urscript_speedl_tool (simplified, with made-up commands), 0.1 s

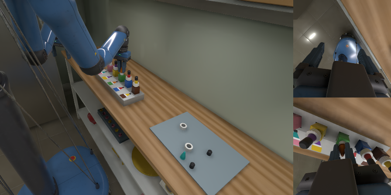R -114 440 903, 0 100 0, 94 0 -34, 18. L -541 439 1041, 0 100 4, 98 1 -19, 94. Base. Camera 555, 6 57 82, 100 -10 0

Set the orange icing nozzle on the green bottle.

right: speedl(in_tool([0.000, 0.000, 0.000, 0.00, 0.00, 0.00]), a=5)
right: rq_move(119)
left: speedl(in_tool([0.000, 0.000, 0.000, 0.00, 0.00, 0.00]), a=5)
left: rq_move(0)
set_base([0.000, 0.000, 0.00])
